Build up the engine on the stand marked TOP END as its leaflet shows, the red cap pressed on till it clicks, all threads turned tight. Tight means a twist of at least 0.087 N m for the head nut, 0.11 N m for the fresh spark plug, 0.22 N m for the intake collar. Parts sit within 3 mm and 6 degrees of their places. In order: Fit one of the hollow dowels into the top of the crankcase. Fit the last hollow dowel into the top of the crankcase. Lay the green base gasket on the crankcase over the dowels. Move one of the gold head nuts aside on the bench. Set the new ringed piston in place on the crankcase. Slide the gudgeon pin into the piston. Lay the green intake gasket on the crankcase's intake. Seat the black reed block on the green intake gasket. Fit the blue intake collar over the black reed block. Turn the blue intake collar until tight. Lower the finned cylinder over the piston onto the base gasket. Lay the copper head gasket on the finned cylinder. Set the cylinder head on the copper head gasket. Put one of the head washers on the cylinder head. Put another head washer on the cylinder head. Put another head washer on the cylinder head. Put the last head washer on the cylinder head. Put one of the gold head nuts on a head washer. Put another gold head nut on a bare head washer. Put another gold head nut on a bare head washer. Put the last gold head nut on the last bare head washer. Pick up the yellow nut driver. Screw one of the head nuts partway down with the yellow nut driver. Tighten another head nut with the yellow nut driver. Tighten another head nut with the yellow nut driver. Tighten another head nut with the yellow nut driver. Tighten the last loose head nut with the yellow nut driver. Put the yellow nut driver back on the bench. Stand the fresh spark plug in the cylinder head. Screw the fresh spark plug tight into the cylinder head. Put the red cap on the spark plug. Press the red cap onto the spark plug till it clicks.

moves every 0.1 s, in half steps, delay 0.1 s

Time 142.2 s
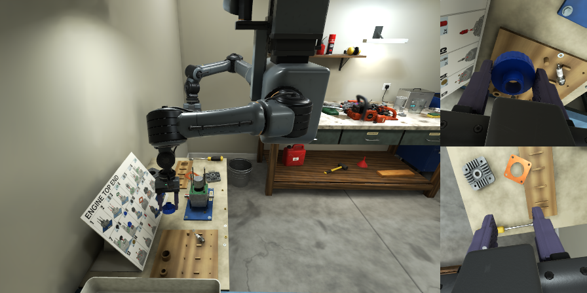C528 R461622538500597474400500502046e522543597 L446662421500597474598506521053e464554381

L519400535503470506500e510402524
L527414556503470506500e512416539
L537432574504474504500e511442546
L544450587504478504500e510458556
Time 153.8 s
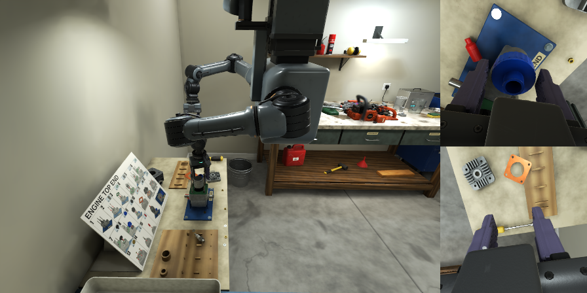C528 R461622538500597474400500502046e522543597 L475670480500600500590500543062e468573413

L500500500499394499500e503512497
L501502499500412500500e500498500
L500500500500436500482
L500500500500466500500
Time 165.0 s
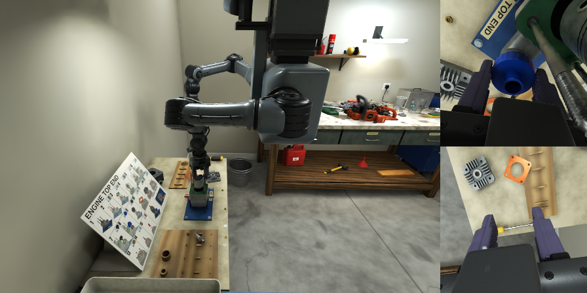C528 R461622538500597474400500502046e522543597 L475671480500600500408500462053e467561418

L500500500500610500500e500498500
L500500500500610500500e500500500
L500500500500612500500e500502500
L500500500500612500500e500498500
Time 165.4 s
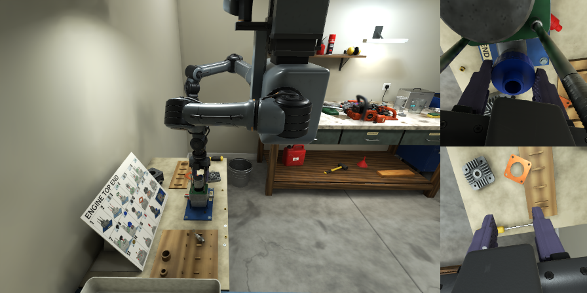C528 R461622538500597474400500502046e522543597 L475671480500600500410500543053e467561418

L500500500500610500500
L500500500500610500500
L500500500500610500500
L500500500500598500500
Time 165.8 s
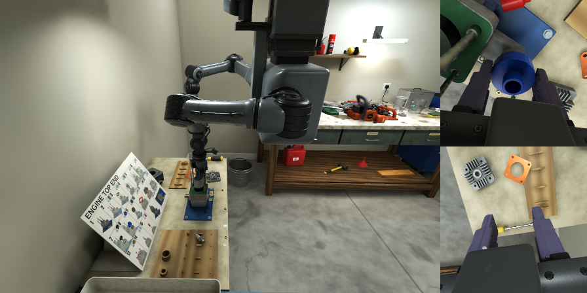C528 R461622538500597474400500502046e522543597 L475671480500600500472500596053e468557421

L501500501500576500500e525432557
L500500500500548500500e536418570
L500500500500520500500
hold
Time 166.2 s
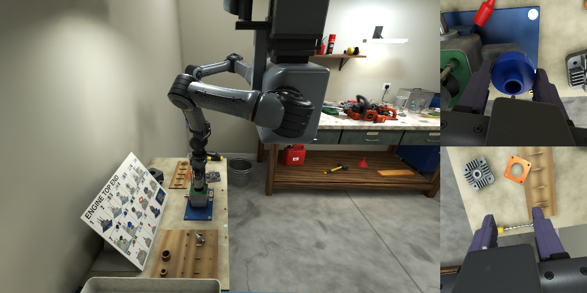C528 R461622538500597474400500502046e521543597 L475671480501600500529500596053e472544431

hold
hold
L500500500500500500510
L500500500500500500509
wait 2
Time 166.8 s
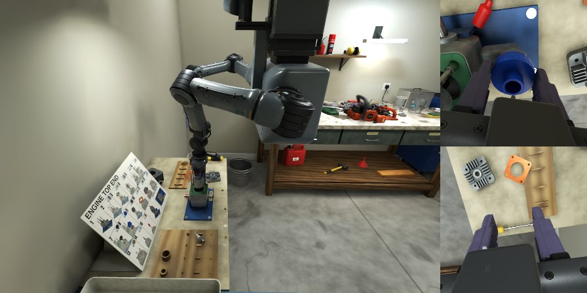C528 R461622538500597474400500502046e522543597 L475671480501600500531500595053e473543432

hold
hold
L500500500500488500500
L500500500500468500500e485528475
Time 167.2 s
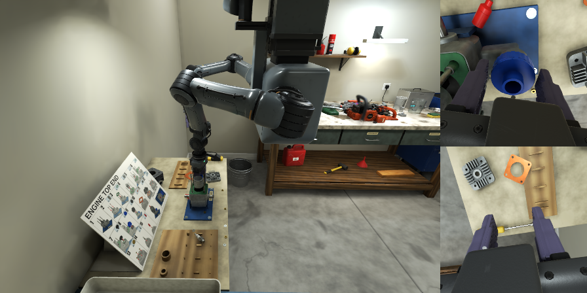C528 R461622538500597474400500502046e522543597 L475671480501600500530500595062e473543432

L500500500500442500500e475552454
L500500500500416500500e473564450
L500500500499402501500e483564457
L500502500500398500500e488572455
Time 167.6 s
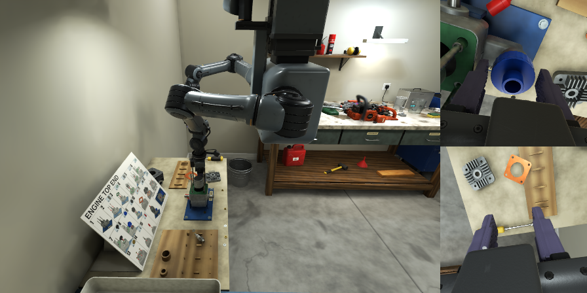C528 R461622538500597474400500502046e522543597 L475671480501600500479500598062e469552424

L500502500500396500500
L499500499500396500500e498550473
L500500503500398500500
L500500500499398499500e503528491
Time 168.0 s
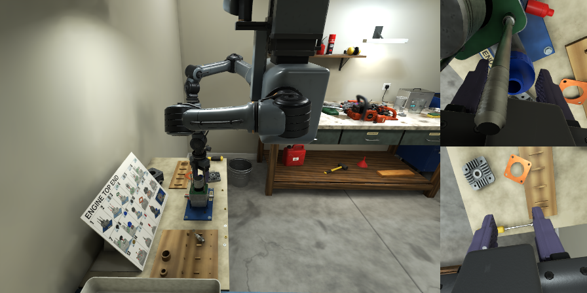C528 R461622538500597474400500502046e522543597 L475671480500600500416500555062e467565416

L500500500499396501500
L500500500499396501500
L500500500500398500500
L500500500500398500500e501512496
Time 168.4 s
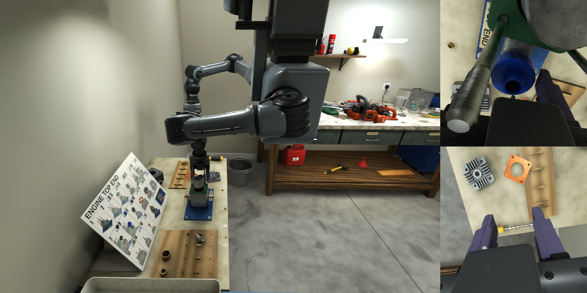C528 R461622538500597474400500502046e522543597 L475671480500600500402500479062e468572413

L500500500500396500500e500502500
L500500500500396500500e499492504
L500500500500408500500
L500500500500430500500e501508501
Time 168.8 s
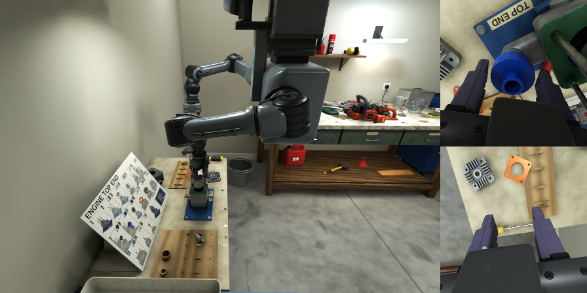C528 R461622538500597474400500502046e522543597 L475671480500600500444500417062e468573413

L500502500500454500482e500500503
L500500500
L500498500500496500500
L500500500
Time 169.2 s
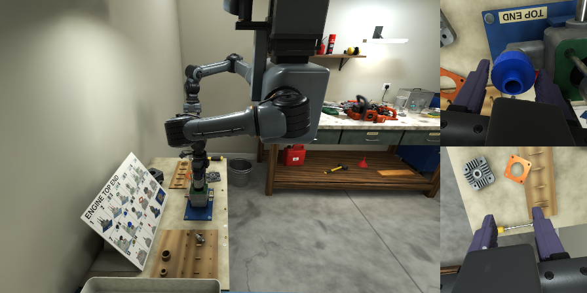C528 R461622538500597474400500502046e522543597 L475671480500600500469500405054e468574413

hold
hold
L500500500500510500500
L500500500500526500500
L500500500500546500500
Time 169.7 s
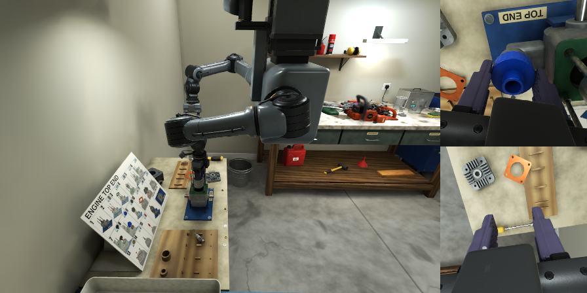C528 R461622538500597474400500502046e522543597 L475671480500600500467500406053e468573413

L500500500500566500500
L500500500500578500500
L500500500500582500500
L500500500500576500500
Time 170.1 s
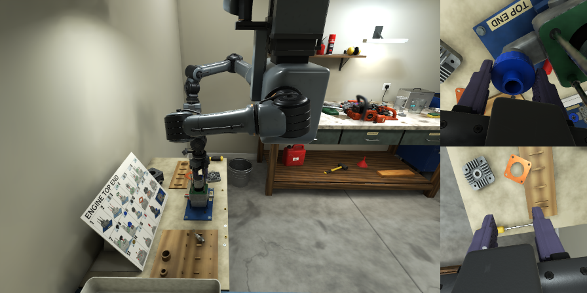C528 R461622538500597474400500502046e522543597 L475671480500600500430500429053e467570414

L501500499500560500500
L500500500500538500500
L501500499500522500500
hold
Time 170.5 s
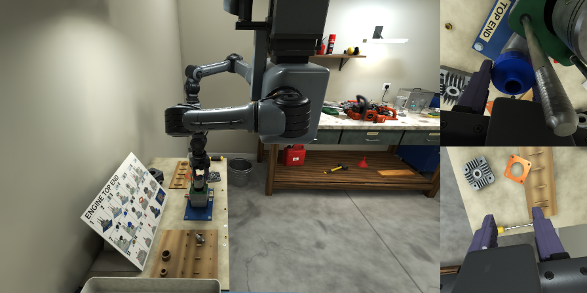C528 R461622538500597474400500502046e522543597 L475671480500600500407500463053e467566416

hold
L500500500500504500510
L500500500500504500509
hold
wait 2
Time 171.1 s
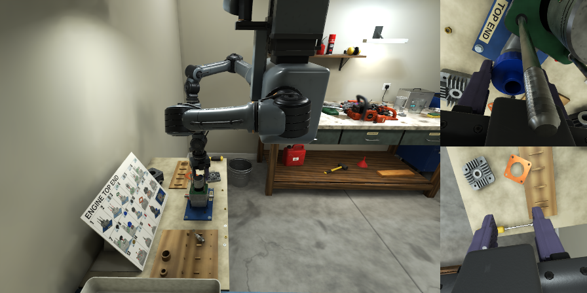C528 R461622538500597474400500502046e522543597 L475671480500600500406500466055e467566416

hold
hold
hold
L500486500
R499502499500500500496 L500468500500498500500
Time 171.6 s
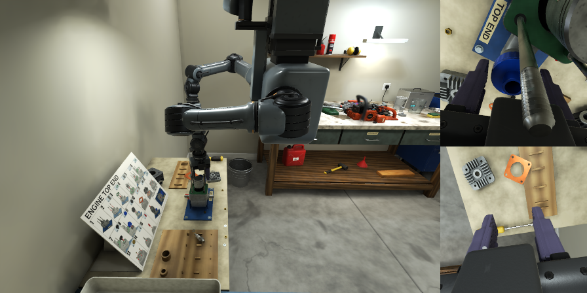C528 R461622538500597474400500502046e522543597 L475671480500600500405500468062e467565416

R491508495501496501500 L499448501501486499500
R483518489503490503500 L500432500501470499500
R470530482504484504500 L499412499503456500500
R457542476506476506500 L499400499504446498500e492436473
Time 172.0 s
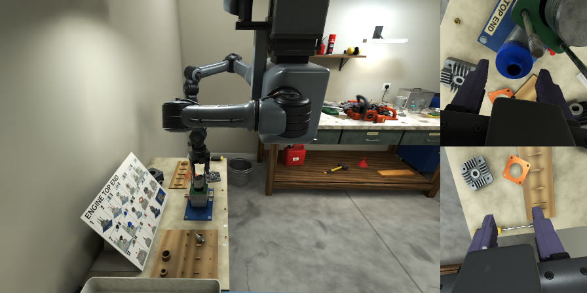C528 R459624537500597475400499498046e519543596 L475660480501600501410501457062e466560413

R444554469507470507500 L495394487506436497500e496408469
R434562462509464508500 L494396475506430497500e499404452
R433566458509462508500 L493406455507424496500e504416435
R431568459512462508500 L490418438507420493500e505440411
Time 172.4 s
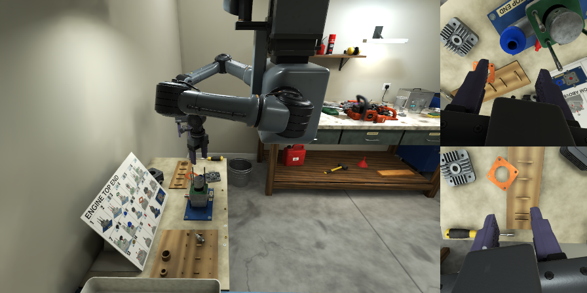C528 R448635530501598480403496476042e502542587 L474638477500600505439504421062e465543405

R431568459512462508500 L487438418505420491500e506470390
R431566459510462507500 L484458404505424491500e516472382
R431566459510462504500 L483476399505430491500e524478376
R430566458510460504500 L482490394505436491500e531498378
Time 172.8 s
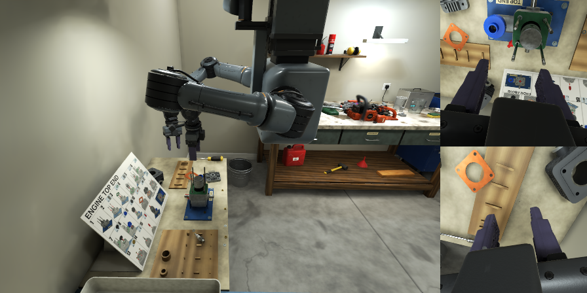C528 R433650521500599488415494448042e484546570 L471623460500599511494511401062e467533382

R431566459510460504500 L482498394505440491500e538512379
R433564461510462504500 L483500393505442491500e548518380
R441556466509468503500e467554410 L483500393504442490500e555520387
R453546474507474501500 L483502393504442490500e565520394
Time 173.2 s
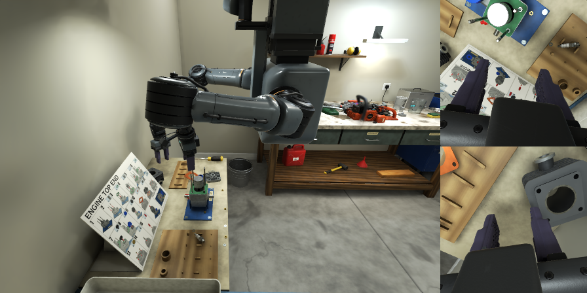C528 R418665512501600496434497425042e471554547 L467622437500599516541514410062e476534355

R467532482504482501500 L483502393505442489500e574520402
R477520486503488503500 L483500393505442489500e579522412
L481500393504442487500e579518423
R497502500 L482500394504444487500
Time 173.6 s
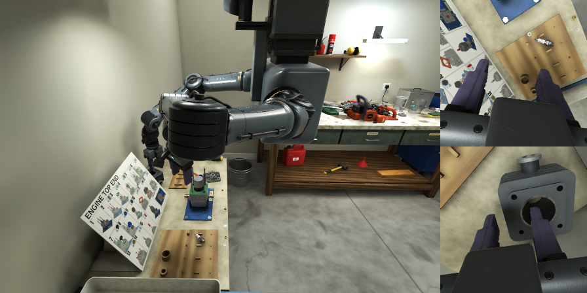C528 R410672507500600499446500416042e468563533 L464622413500598520577513437062e492539333

L482498397504444487500
L483500399504446487500
L485500411503454489500
L488500428503462491500
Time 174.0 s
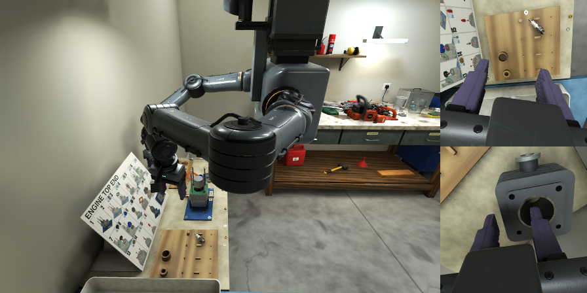C528 R409673507500600500446500416042e468563533 L460622390501597524597505475062e509544320

L490500449501472493500
L495502468501484496500
L497500486500492497500
hold
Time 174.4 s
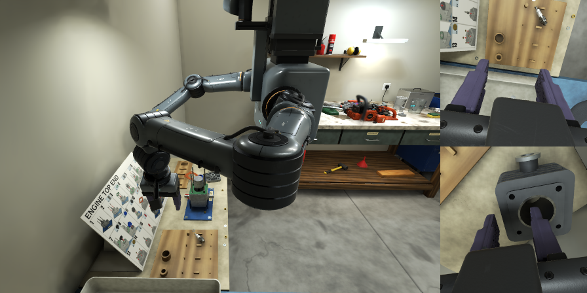C528 R409672507500600500446500416042e468563533 L458622378501596526600500497062e516546316

hold
hold
R500510500
R500520503
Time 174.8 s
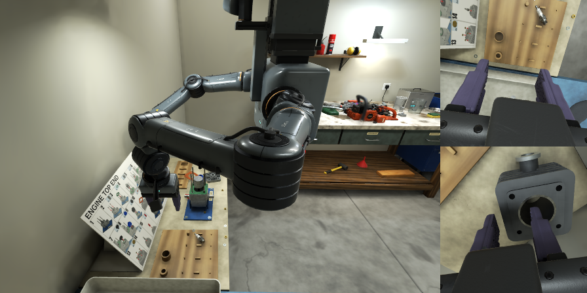C528 R409672507500600500446500416042e468563533 L458622377501597526600499498062e516546316

R501524501e501530496
R500522500
R500520500
R499514499
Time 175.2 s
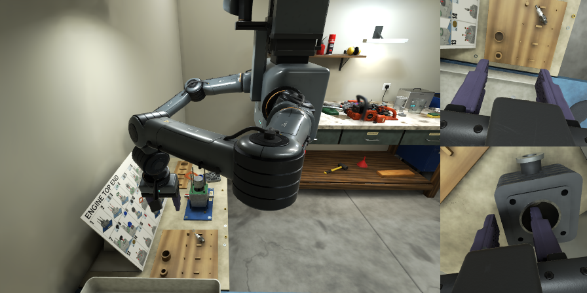C528 R409677508500600500446500416042e468568532 L458622377501597526600499498062e516546316

R500508500
hold
hold
R500500500500500500460
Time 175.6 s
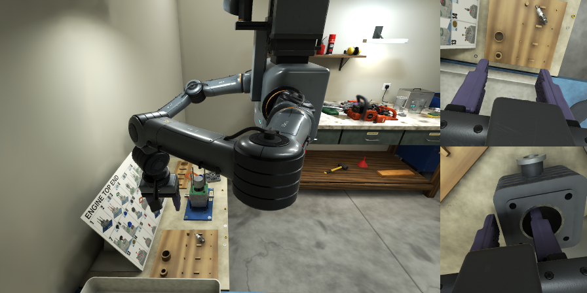C528 R409679508500600500446500416042e468569531 L458622377501597526600499498062e516546316

R500500500500500500460
R500500500500500500460
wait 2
R500500500500500500465
hold
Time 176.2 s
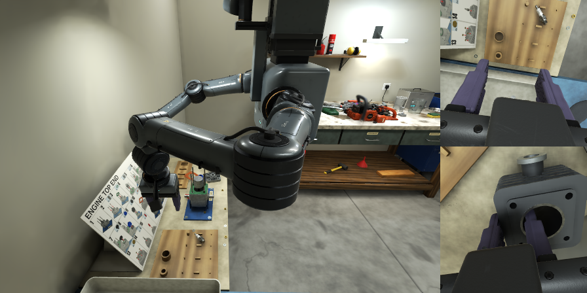C528 R409679508500600500446500416029e468569531 L458622377501597526600499498062e516546316

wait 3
R501486499
R504472498
R517454497500496500500
R538436495499492501500
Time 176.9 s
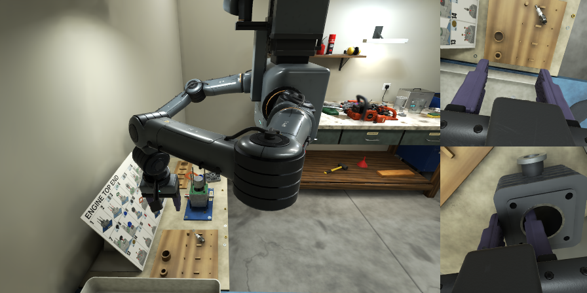C528 R410677508501600500446501416029e468567532 L458622377501597526600499498062e516546316

R559426493497490500500
R571424493497488500500
R576422490497488500500
R578422491499488499500
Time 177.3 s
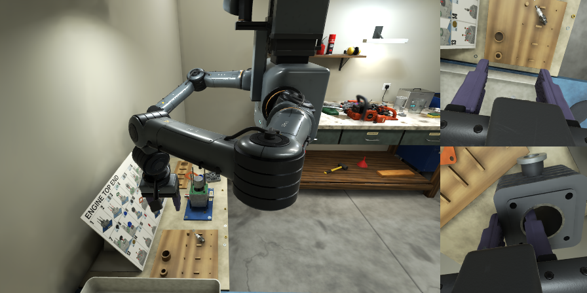C528 R422663506500600501453501412029e471555546 L458622377501597526600499498062e516546316

R578422491499488499500
R576422490497488500500
R576420490497488500500
R576420490500488500500
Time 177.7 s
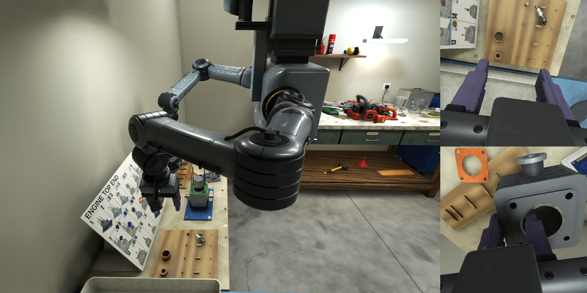C528 R440647505500600500461501408029e477545558 L458622377501597526600499498062e516546316

R576422490500488500500
R576422490497488500500e532442525
R578422491497488500500e534436522
R578422488499488499500e534432513
